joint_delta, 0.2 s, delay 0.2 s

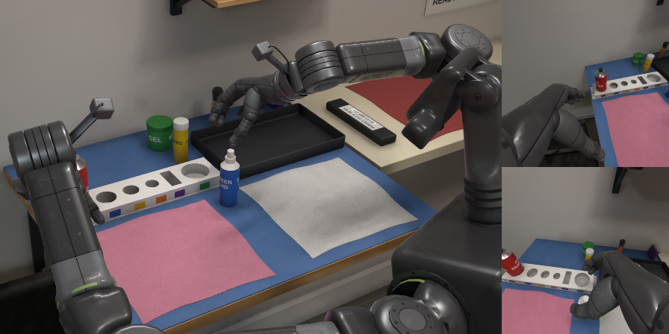R joints 127 36 -93 105 66 -72 114, 614 -65 163, 25 48 -84, 89 -46 0, 66, tips 15 6 124, 24 87 126, 6 87 125, -10 40 66, -22 39 59. L joints 117 61 -75 84 103 -72 28, 601 295 190, -6 -45 -89, -99 12 1, 96, tips 15 12 123, 21 -106 124, 4 -106 125, -13 -107 122, -28 -104 102. Torso joints 124. Base. Camera -199 911 880, 52 -67 -53, -77 -64 5

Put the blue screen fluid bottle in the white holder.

R510585500578520478469501t500499500i500500500m500500500r500500500l500500499 L499499500499500501499500 T501 B500500500
